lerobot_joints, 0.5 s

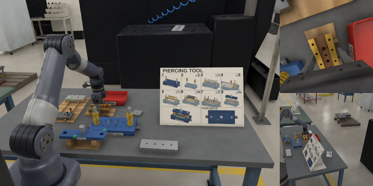R joints 7 48 74 1 57 -99, 574 -63 25, 0 1 -100, 100 3 0, 72. Torso joints 487. Base. Camera -494 -471 650, 89 14 -43, 13 -99 -4
{"j1.pos": 7.4, "j2.pos": 48.4, "j3.pos": 74.5, "j4.pos": 1.0, "j5.pos": 57.4, "j6.pos": -99.4, "grip.pos": 65, "t1.pos": 486.6, "forward.pos": 0.0, "left.pos": 0.0, "turn_left.pos": 0.0}

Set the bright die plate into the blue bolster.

{"j1.pos": 7.1, "j2.pos": 44.7, "j3.pos": 72.9, "j4.pos": 0.9, "j5.pos": 62.7, "j6.pos": -99.0, "grip.pos": 65, "t1.pos": 486.6, "forward.pos": 0.0, "left.pos": -0.1, "turn_left.pos": 0.0}
